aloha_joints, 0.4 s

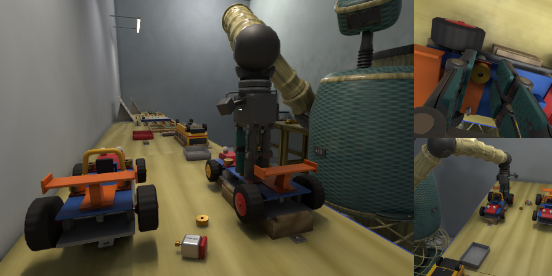R joints 134 -3 63 97 -44 -64 72, 575 264 106, 1 0 -100, 9 -100 0, 29. Torso joints 402. Camera 759 681 246, -21 -96 -18, -98 21 0
[2.342, -0.047, 1.106, 1.688, -0.772, -1.125, 1.259, 0.26, 0.402]

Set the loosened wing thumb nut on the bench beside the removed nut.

[2.342, -0.052, 1.107, 1.683, -0.769, -1.127, 1.259, 0.10, 0.402]
